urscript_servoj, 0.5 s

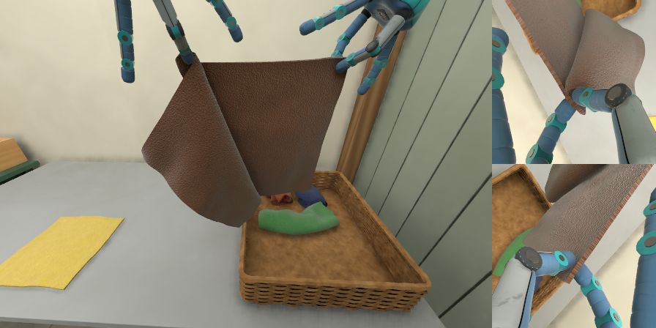R joints 64 31 -26 87 83 -97 36, 515 -87 517, 4 57 -82, 93 27 23, 0, tips 0 -8 120, 83 0 119, 0 5 119, -75 0 122. L joints 139 55 -128 121 108 -36 102, 439 138 529, 37 -20 -91, -85 -46 -25, 0, tips 0 7 120, 75 0 122, 0 -6 119, -85 0 118. Torso joints 671. Base. Head 9 29. Camera 167 14 512, 87 13 -48, 15 -99 0
servoj([1.1257, 0.5447, -0.4504, 1.5108, 1.4573, -1.6893, 0.6285]) # right
rq_move(255) # right
set_thumb([0.000, -0.008, 0.120]) # right
set_index([0.083, 0.000, 0.119]) # right
set_middle([0.000, 0.005, 0.119]) # right
set_ring([-0.075, 0.000, 0.122]) # right
servoj([2.4332, 0.9663, -2.2307, 2.1145, 1.8861, -0.6289, 1.7867]) # left
rq_move(255) # left
set_thumb([0.000, 0.007, 0.120]) # left
set_index([0.075, 0.000, 0.122]) # left
set_middle([0.000, -0.006, 0.119]) # left
set_ring([-0.085, 0.000, 0.118]) # left
set_torso([0.671])
set_base([0.000, 0.000, 0.0000])
set_head([0.1499, 0.4988])

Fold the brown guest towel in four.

servoj([1.1276, 0.5436, -0.4509, 1.5098, 1.4567, -1.6894, 0.6279]) # right
set_thumb([0.000, 0.010, 0.107]) # right
set_index([0.085, 0.000, 0.117]) # right
set_middle([0.000, -0.018, 0.099]) # right
set_ring([-0.076, 0.000, 0.122]) # right
servoj([2.4349, 0.9686, -2.2319, 2.1164, 1.8847, -0.6295, 1.7881]) # left
set_thumb([0.000, -0.010, 0.108]) # left
set_index([0.076, 0.000, 0.122]) # left
set_middle([0.000, 0.019, 0.099]) # left
set_base([-0.020, -0.014, 0.2525])
set_head([0.1493, 0.5007])
